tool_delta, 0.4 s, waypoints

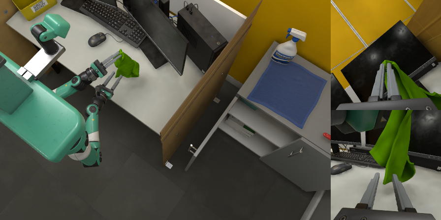R -258 1469 654, 45 18 88, 89 0 -46, 34. L -225 1298 688, 82 -28 50, 56 55 -61, 5. Base. Camera 2313, 0 95 30, 100 0 0

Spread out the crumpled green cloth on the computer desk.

R500500500500500500466 L500500500500500500502 B500500500
